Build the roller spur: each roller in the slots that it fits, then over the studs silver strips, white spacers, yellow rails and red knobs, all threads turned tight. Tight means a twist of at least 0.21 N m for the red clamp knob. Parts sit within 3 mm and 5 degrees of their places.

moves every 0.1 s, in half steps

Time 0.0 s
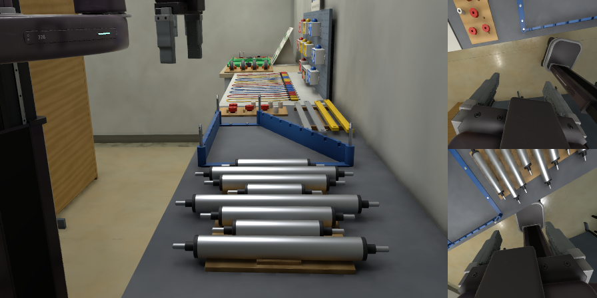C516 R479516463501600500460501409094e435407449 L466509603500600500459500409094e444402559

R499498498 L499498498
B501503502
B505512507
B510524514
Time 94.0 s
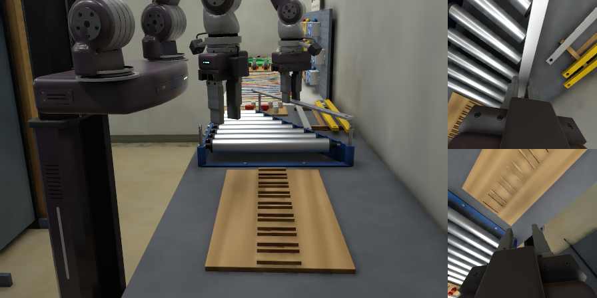C516 R499546462501600499435500424040e463430473 L544553541501600500593500537019e502441556

L519510507
L509514504
L501512502
L498508501
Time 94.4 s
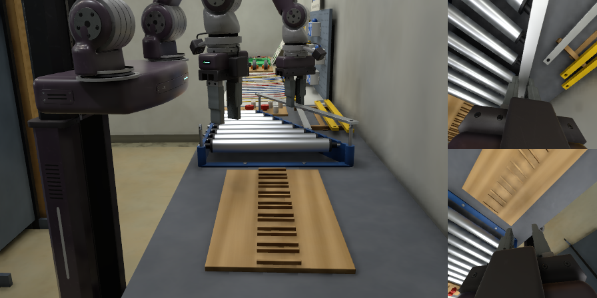C516 R499546462501600499435500424040e463430473 L546556542501600500593499537019e505444557

hold
hold
L498498500
hold
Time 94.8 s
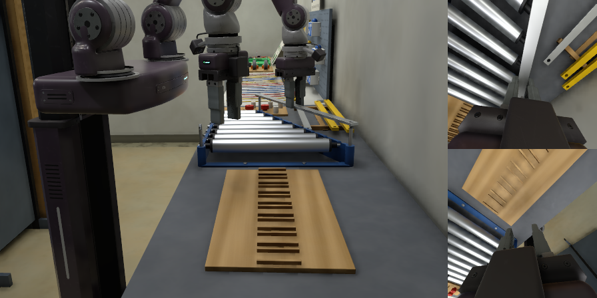C516 R499546462501600499435500424040e463430473 L546556542501600500593499537019e505444556

hold
L498506501
L498514501
L500514500
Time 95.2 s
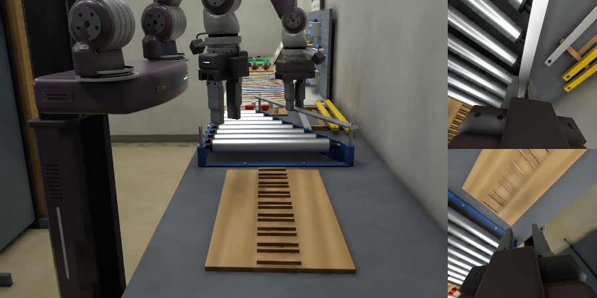C516 R499546462501600499435500424040e463430473 L546558542501600500593499537019e506445556

L500506500
hold
hold
L496496499
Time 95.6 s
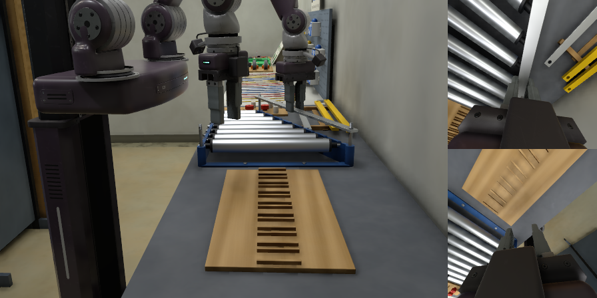C516 R499546462501600499435500424040e463430473 L546559542501600501593499537019e506446556

hold
L497496497
L499496498
L500496498
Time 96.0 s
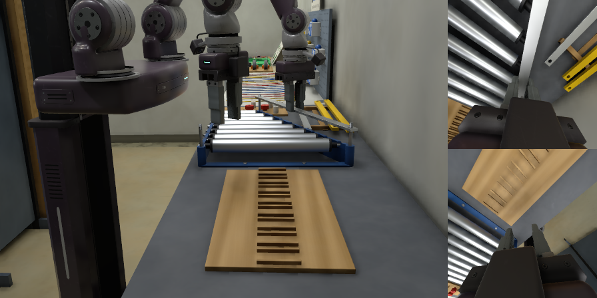C516 R499546462501600499435500424040e463430473 L546559542501600500593499537019e506445556

L502498500
L501498502
L501498504
L497498503
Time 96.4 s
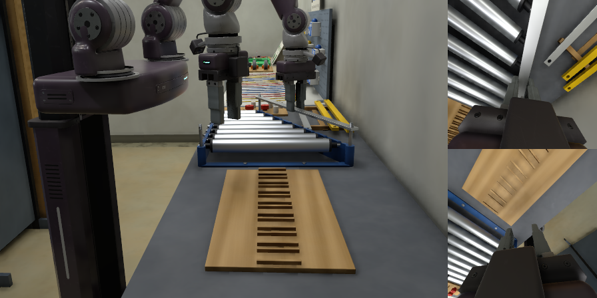C516 R499546462501600499435500424040e463430473 L546559542501600499593499537019e506446556

L497498503
L495496503
L494496500
L494498499
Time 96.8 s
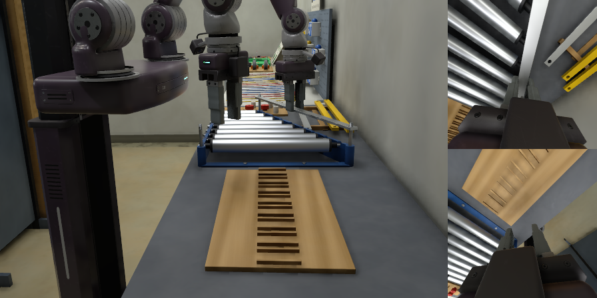C516 R499546462501600499435500424040e463430473 L545559542501600500593499537019e506445556

hold
L498500500
L500502500
hold
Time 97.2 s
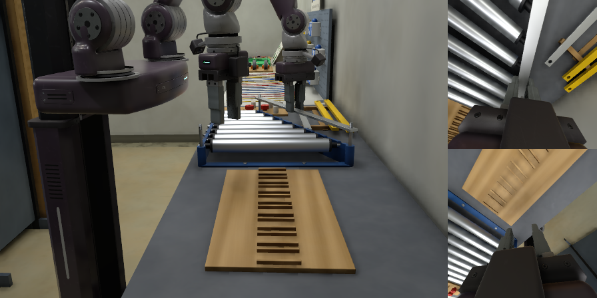C516 R499546462501600499435500424040e463430473 L546559542501600500593499537019e506446556

hold
hold
L498510501
L498522500
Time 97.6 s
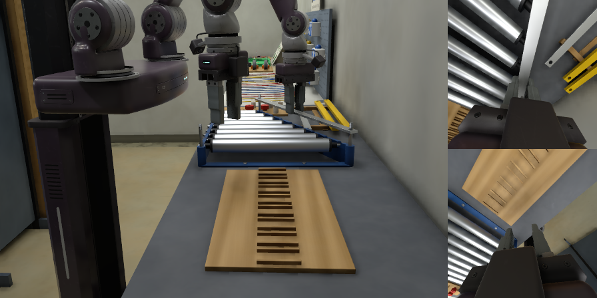C516 R499546462501600499435500424040e463430473 L546560542501600500593499537019e507446556

L500528500
L500526500
L498520501
L498510501
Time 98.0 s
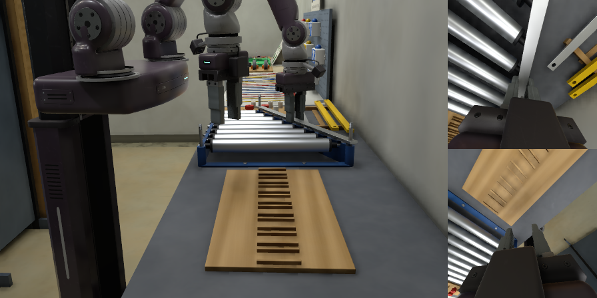C516 R499546462501600499435500424040e463430473 L546566542501600500593499537019e510450555

L498504501
hold
L498500500
hold
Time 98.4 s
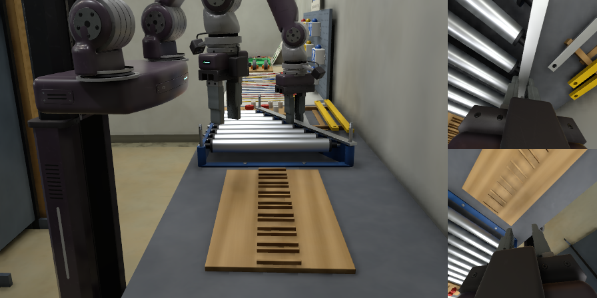C516 R499546462501600499435500424040e463430473 L546567542501600500593499537019e510451555

hold
hold
L498498501500500500510
L498498501500500500507
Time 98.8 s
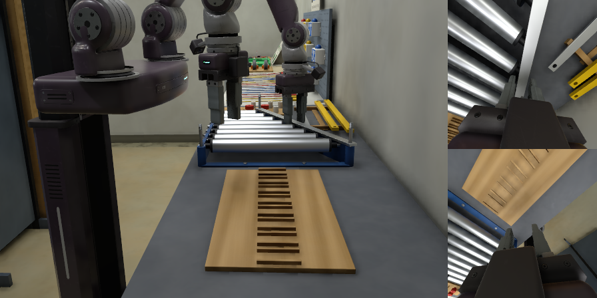C516 R499546462501600499435500424040e463430473 L546567542501600500593499537029e510451555

hold
hold
L500492500
L500480500
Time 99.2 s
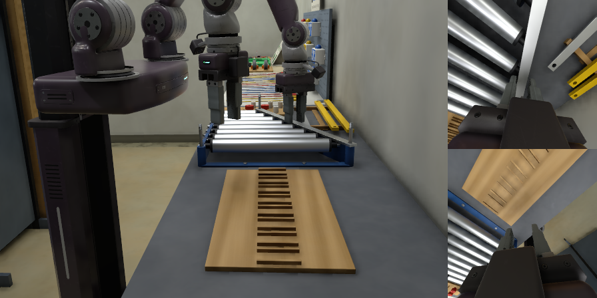C516 R499546462501600499435500424040e463430473 L546566542501600500593499537026e510451555

L498464501
L498452501
L498442500
L498436500
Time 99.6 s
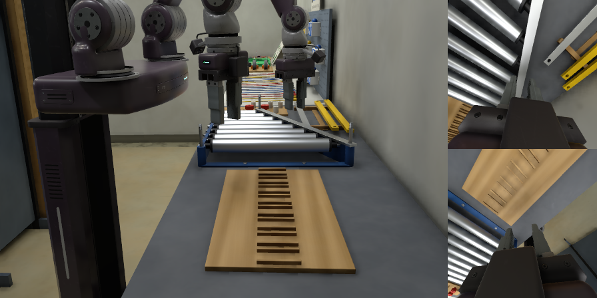C516 R499546462501600499435500424040e463430473 L546555542501600500593499537026e505445556

L498440501
L500448502
L500466500
L498484500
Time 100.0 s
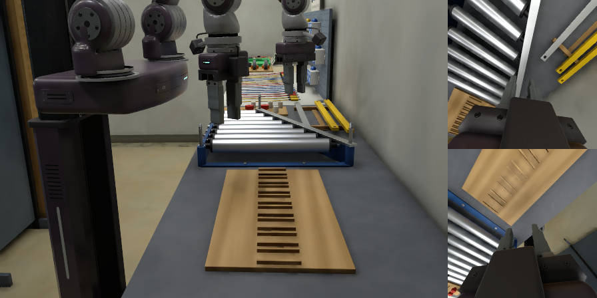C516 R499546462501600499435500424040e463430473 L546546542501600500593499537026e500439558

hold
hold
hold
B498505500
